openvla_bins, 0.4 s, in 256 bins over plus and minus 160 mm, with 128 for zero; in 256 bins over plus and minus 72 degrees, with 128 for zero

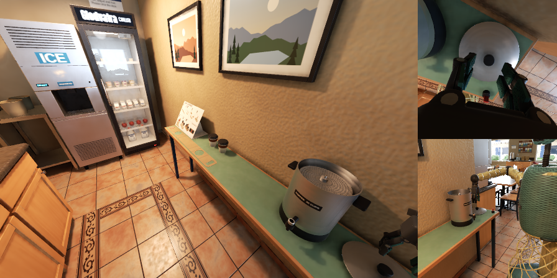R 606 371 441, -1 87 49, 67 37 -64, 56. Base. Camera 1455, 0 -87 -50

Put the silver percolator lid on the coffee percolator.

128 144 134 128 130 129 127 128 128 128
